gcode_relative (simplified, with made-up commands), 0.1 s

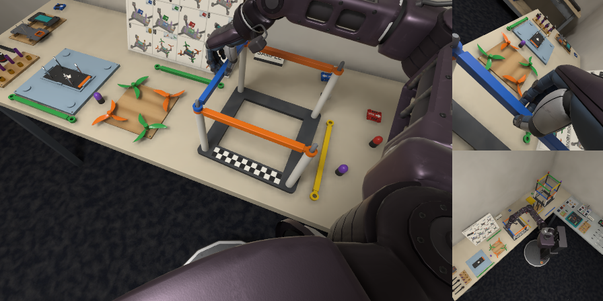R 507 -182 960, 0 0 -100, 68 73 0, 10, tips 13 27 104, 18 50 106, 4 49 105, -10 47 102, -22 46 91. Base. Head -23 60. Camera 112 -28 1325, 45 -19 -87, -39 -92 0

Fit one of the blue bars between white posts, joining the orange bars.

G91 G1 X0.1 Y0.2 Z0.9 A0.0 B0.0 C0.0 S0.0
M100 (thumb) 0.5 -4.3 1.5
M100 (index) 0.7 2.1 0.8
M100 (middle) 0.2 1.4 1.3
